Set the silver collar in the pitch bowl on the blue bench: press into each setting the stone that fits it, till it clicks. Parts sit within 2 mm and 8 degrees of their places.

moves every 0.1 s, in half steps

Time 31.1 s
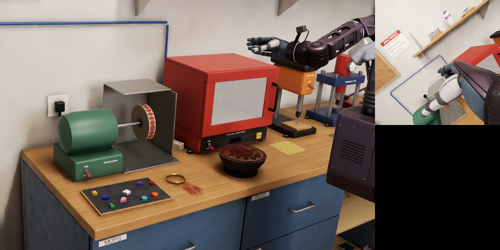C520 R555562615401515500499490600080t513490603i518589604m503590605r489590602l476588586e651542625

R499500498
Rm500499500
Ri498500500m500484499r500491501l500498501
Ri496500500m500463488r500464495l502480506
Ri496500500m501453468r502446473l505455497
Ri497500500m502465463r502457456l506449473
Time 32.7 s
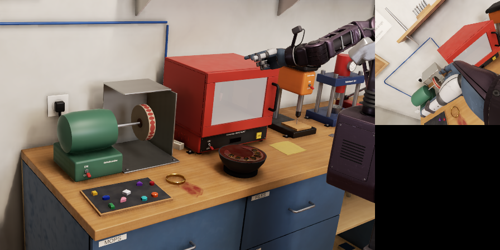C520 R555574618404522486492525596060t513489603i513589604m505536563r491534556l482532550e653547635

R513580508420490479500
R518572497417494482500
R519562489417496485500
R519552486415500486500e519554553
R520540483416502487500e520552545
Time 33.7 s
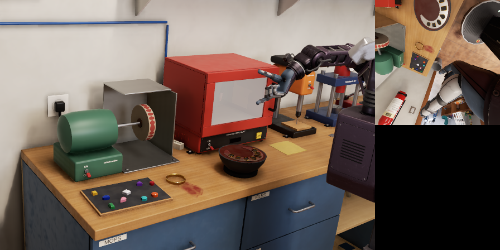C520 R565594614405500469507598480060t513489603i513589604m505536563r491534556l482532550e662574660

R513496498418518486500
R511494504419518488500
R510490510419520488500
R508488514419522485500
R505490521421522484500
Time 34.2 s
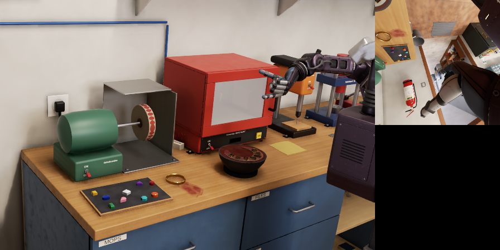C520 R568592617401497490507558419060t513489603i513589604m505536563r491534556l482532550e669586665

R505490526419524485500
R504492532419524485500
R505494536422524485500
R504496542424526484500
R503498545423526483500
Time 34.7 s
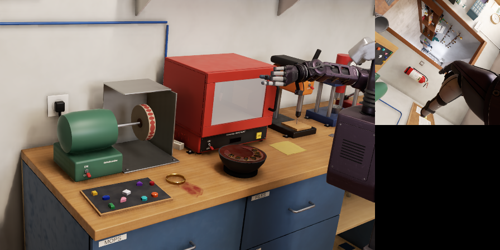C520 R569591627401509508491498400060t513489603i513589604m505536563r491534556l482532550e676595666

R504504549423526483500
R505510554421528484500
R506514558421530484500
R507518560423530483500
R510524560423530483500
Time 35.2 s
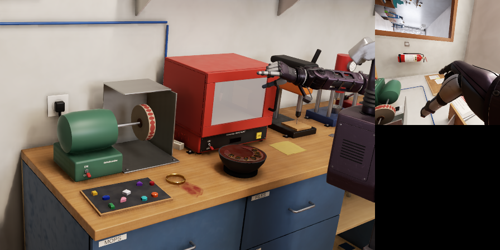C520 R571595643409537517461434436060t513489603i513589604m505536563r491534556l482532550e683600665

R512530560424530484500
R515538561425532483500
R518544561424534481500
R523550558426536480500
R526558555426536480500
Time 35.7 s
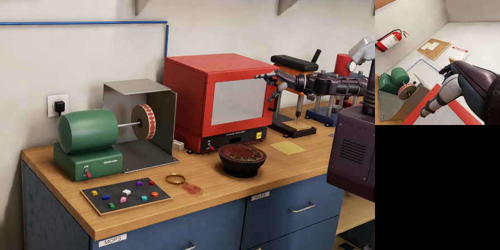C520 R576607659421560509440420504060t513489603i513589604m505536563r491534556l482532550e690601663

R530566550426536480500
R535572544426536477500
R538578531428536476500
R541582519428534473500
R543580508433530473500e522500489
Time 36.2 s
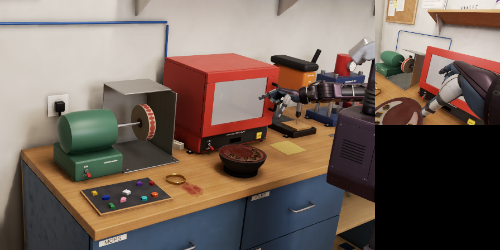C520 R587627668434574486438458567060t513489603i513589604m505536563r491534556l482532550e696603660

R540572498439524475500
R534558489449518478500
R528546484459512481500
R521530485472506486500
R513518488483502490500
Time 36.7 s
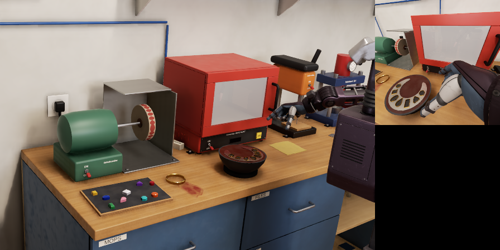C520 R595640665444575465444496583060t513489603i513589604m505536563r491534556l482532550e700604658

R507510492489502496500
R502506496
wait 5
R498498497
hold
hold
R498500497
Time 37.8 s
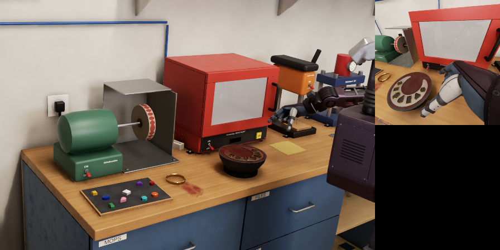C520 R596641664444574463444499583060t513489603i513589604m505536563r491534556l482532550e701604658

B500503499
B500510497
B500520493
B501530489
B501540486
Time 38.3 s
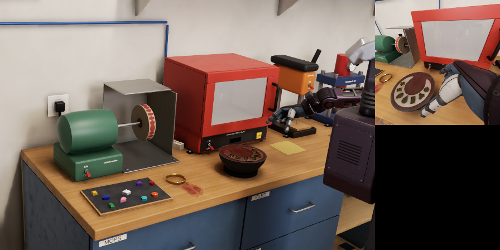C520 R592641660443574464446499584060t513489603i513589604m505536563r491534556l482532550e696604652

B501548483
B501555480
B502560479
B502565477
B502569476
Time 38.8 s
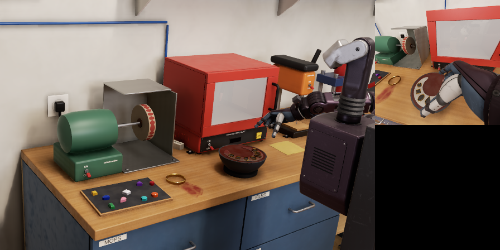C520 R578641644441574468452499588060t513489603i513589604m505536563r491534556l482532550e681604628

B502569475
B502569476
B502568476
B502565477
B502559479
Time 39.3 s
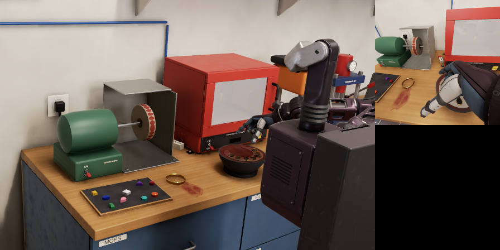C520 R561641627439574473460499592060t513489603i513589604m505536563r491534556l482532550e661604600

B501554481
B501546484
B501537487
B501528490
B500519493
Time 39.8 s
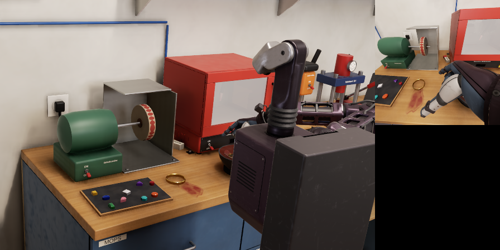C520 R545641614437574478466499594060t513489603i513589604m505536563r491534556l482532550e646604584

hold
hold
hold
hold
hold
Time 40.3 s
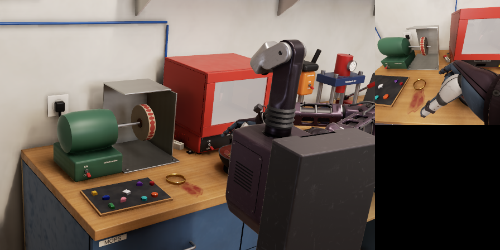C520 R545641614437574478466499594060t513489603i513589604m505536563r491534556l482532550e645604582

hold
hold
hold
hold
R497506497e500508500
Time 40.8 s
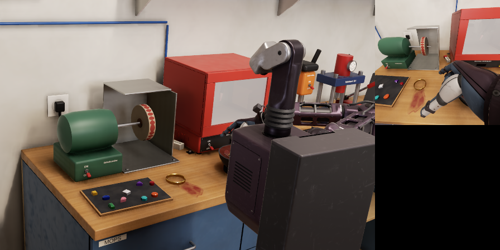C520 R545641614437574478466499594060t513489603i513589604m505536563r491534556l482532550e645604582

R497520497e501522498
R498536499e501538498
R498548499e501548498
R498558499e500552500
R497558497e500552500
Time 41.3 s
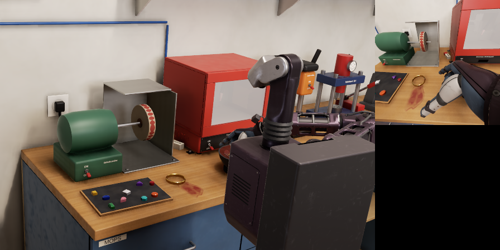C520 R545651614437574478466499594060t513489603i513589604m505536563r491534556l482532550e645613583

R498552499e501550498
R498548499e501548498
R498544499e501548498
R498534499e501546498
R498518499e505530497
